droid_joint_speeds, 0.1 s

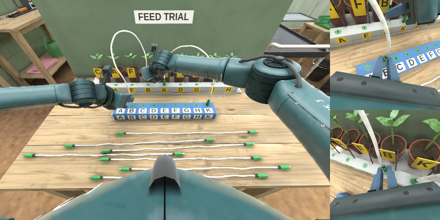R joints 85 5 -98 61 -118 41 42, 666 77 103, 61 36 -70, 50 -86 -1, 12. L joints 87 55 -105 115 -136 40 54, 526 150 90, 62 -36 -70, -49 -87 0, 12. Torso joints 356. Base. Head 0 48. Camera 108 0 483, 67 0 -74, 0 -100 0

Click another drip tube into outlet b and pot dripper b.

[0.00, 0.00, 0.00, 0.00, 0.00, 0.00, 0.00, 1.00, 0.00, 0.00, 0.00, 0.00, 0.00, 0.00, 0.00, 1.00, 0.000, 0.000, 0.000, 0.00, 0.00, 0.00]
